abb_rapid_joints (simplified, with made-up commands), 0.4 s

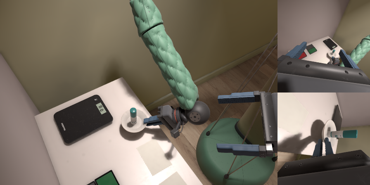R joints 76 30 -125 110 -160 102 52, 682 -185 58, 66 -54 -53, 41 -34 85, 10. L joints 80 59 -90 136 26 -38 -119, 672 74 440, 66 -64 -39, -70 -71 0, 110. Torso joints 902. Camera 951 182 858, -32 -51 -80, -85 52 0
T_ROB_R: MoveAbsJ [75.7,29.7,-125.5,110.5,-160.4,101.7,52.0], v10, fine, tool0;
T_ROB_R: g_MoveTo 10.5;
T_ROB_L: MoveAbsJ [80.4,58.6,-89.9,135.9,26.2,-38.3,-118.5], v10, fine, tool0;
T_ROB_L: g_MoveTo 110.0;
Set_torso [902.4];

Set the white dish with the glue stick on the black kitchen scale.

T_ROB_R: MoveAbsJ [75.8,30.0,-125.2,109.9,-160.1,101.3,51.7], v10, fine, tool0;
T_ROB_R: g_MoveTo 0.0;
